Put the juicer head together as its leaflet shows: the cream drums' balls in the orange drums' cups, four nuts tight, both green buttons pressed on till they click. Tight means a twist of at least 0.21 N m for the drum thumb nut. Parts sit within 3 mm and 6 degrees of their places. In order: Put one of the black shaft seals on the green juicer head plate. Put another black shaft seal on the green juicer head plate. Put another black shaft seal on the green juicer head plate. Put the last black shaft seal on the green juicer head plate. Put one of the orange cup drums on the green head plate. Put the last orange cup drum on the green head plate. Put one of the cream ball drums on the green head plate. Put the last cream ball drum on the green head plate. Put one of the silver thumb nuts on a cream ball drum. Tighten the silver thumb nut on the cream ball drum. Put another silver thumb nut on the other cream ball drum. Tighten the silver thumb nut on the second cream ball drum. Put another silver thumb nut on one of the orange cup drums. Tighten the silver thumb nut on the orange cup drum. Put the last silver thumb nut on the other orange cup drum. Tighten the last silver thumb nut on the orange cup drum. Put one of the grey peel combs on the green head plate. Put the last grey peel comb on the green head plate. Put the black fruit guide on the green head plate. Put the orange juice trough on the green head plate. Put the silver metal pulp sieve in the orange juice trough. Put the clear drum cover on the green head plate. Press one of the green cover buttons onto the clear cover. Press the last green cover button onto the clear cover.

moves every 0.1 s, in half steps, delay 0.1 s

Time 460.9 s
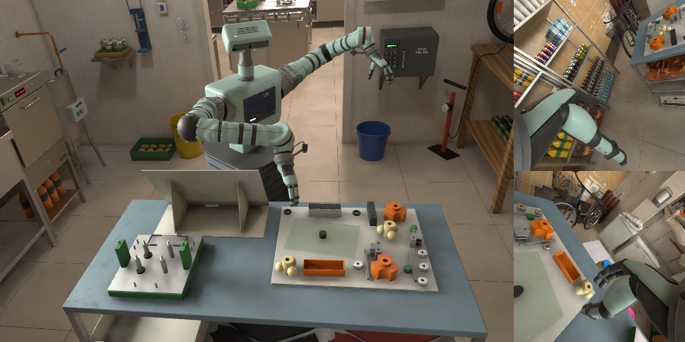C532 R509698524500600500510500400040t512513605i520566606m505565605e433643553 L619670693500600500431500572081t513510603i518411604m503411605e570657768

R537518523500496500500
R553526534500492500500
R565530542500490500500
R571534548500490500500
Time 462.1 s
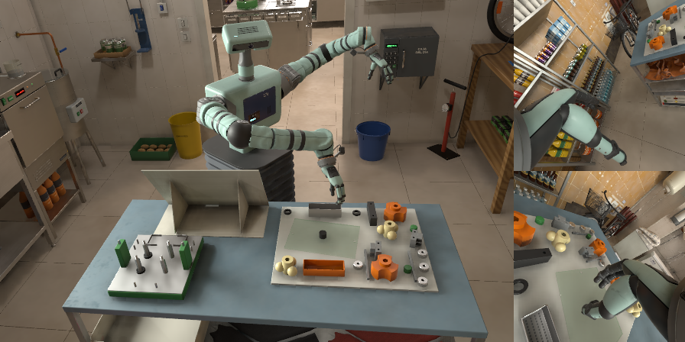C532 R549719548499600500527500404040t512513605i520566606m505565605e473656559 L619670693500600500431500572081t513510603i518411604m503411605e570657768

R564532539499490498500
R553530534501492498500
R542528527501494498500e544518536
R528524519499496498500e531512528
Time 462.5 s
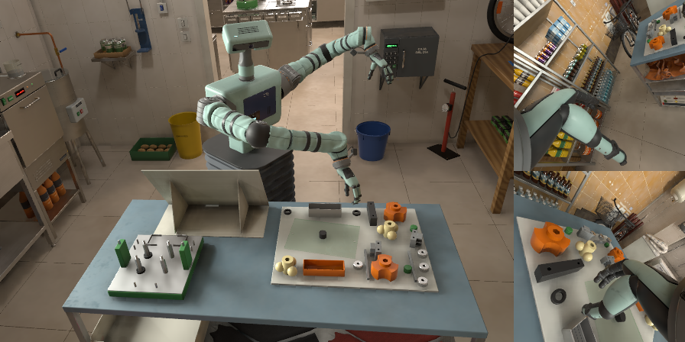C532 R566728559499600500534500406040t512513605i520566606m505565605e487662568 L619670693500600500431500572081t513510603i518411604m503411605e570657768

R516518511499496498500e520514518
R505512506
R499506502
hold
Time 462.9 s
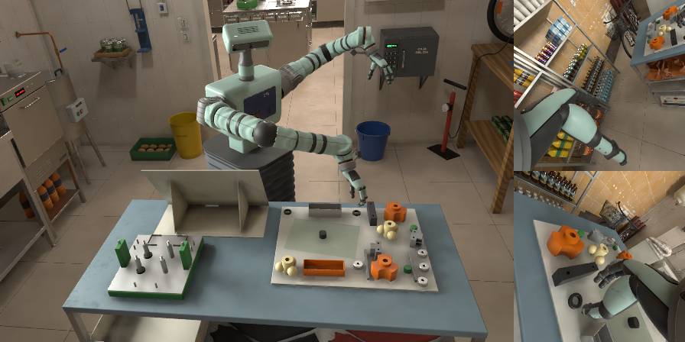C532 R571733562500600500537500407040t512513605i520566606m505565605e491664572 L619670693500600500431500572081t513510603i518411604m503411605e570657768

hold
hold
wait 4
R496518501
R495538503
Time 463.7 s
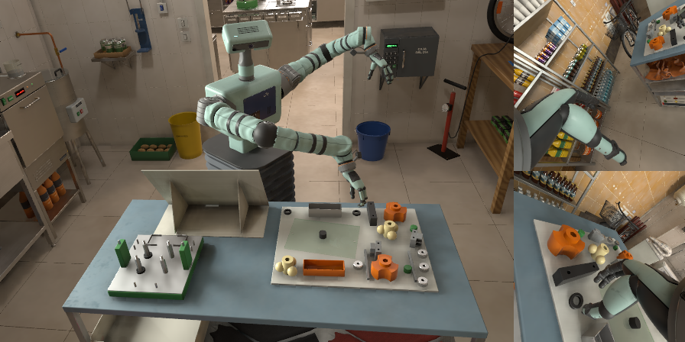C532 R571733562500600500537500407040t512513605i520566606m505565605e491665573 L619670693500600500431500572081t513510603i518411604m503411605e570657768

R497546503
R498544501
R496536501e509520511
R498524501e509510511
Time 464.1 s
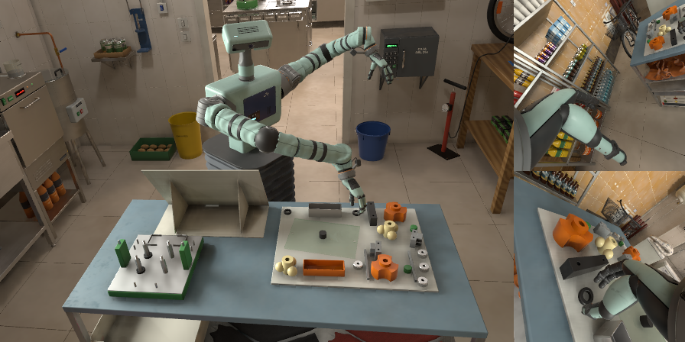C532 R571743562500600500537500407040t512513605i520566606m505565605e492671574 L619670693500600500431500572081t513510603i518411604m503411605e570657768

R498510501
hold
Ri500499500
hold
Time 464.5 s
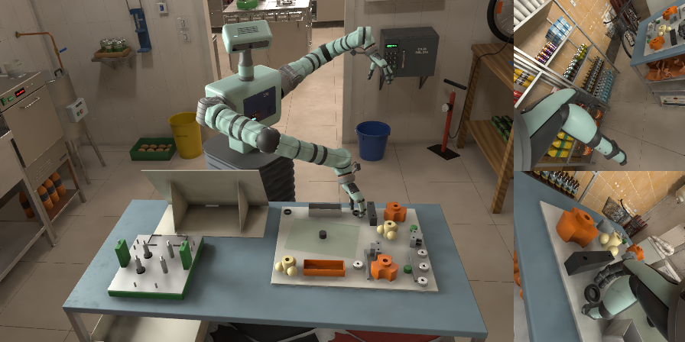C532 R571747562500600500537500407040t512513605i520566606m505565605e493672575 L619670693500600500431500572081t513510603i518411604m503411605e570657768

Rt500500499i500499499
hold
R498500499t500504500i500496500m500497500
Rt500505500i500495500m500495500
R496500501
Rt500505500i500495500m500495500
Ri500496500m500495500
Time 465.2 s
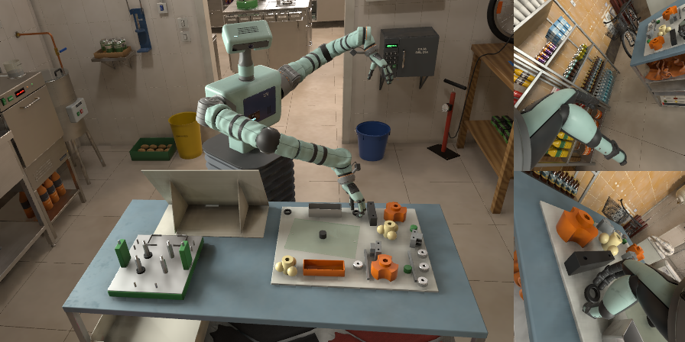C532 R570747562500600500537500407033t513516604i520561605m505561605e493672575 L619670693500600500431500572081t513510603i518411604m503411605e570657768

Rt500504500i500496500m500495500
R498500499t500505500i500495500m500495500
R498494499m500495500
R498488499t500501500i500495500m500495500
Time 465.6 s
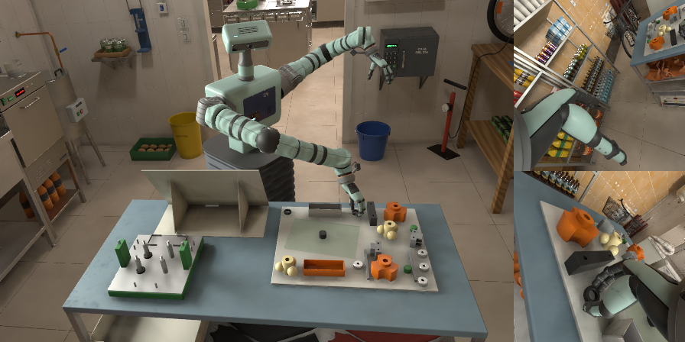C532 R570747562500600500537500407026t513517605i520556605m505555605e493672575 L619670693500600500431500572081t513510603i518411604m503411605e570657768

R498480499t500504499i500499499m500499499
R496474499
R496474501i500501500
R496476501
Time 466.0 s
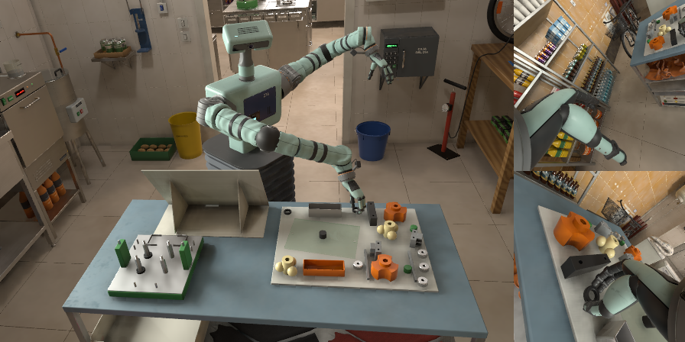C532 R571744562500600500537500407025t513517605i520555605m505555605e493670575 L619670693500600500431500572081t513510603i518411604m503411605e570657768

R498484501
R498492501t500503500i499498500
hold
hold
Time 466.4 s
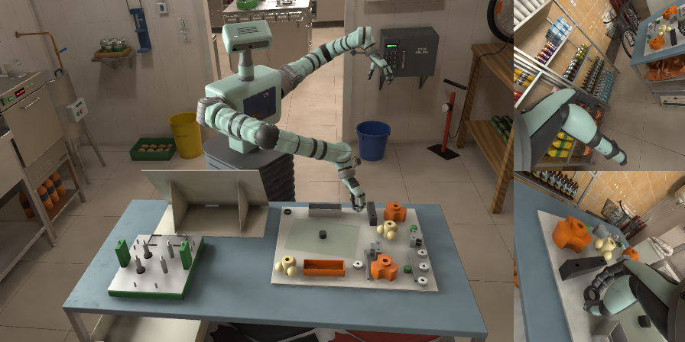C532 R571741562500600500537500407025t513518605i520556606m505556605e493667574 L619670693500600500431500572081t513510603i518411604m503411605e570657768

R496476499
R496454499
R496442499
R498436501
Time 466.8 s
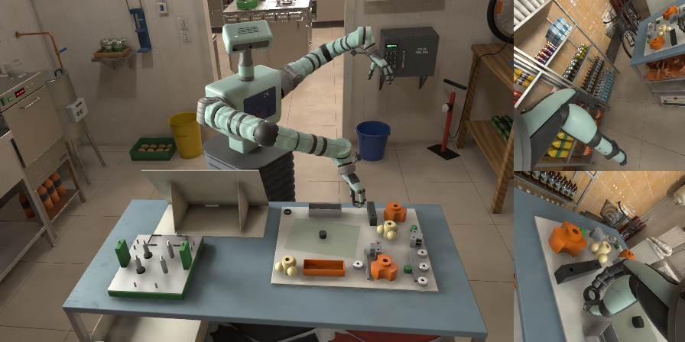C532 R570735562500600500537500407025t513518605i520556606m505556605e492664573 L619670693500600500431500572081t513510603i518411604m503411605e570657768

R498438501
R498446501
R496458499
R496470499
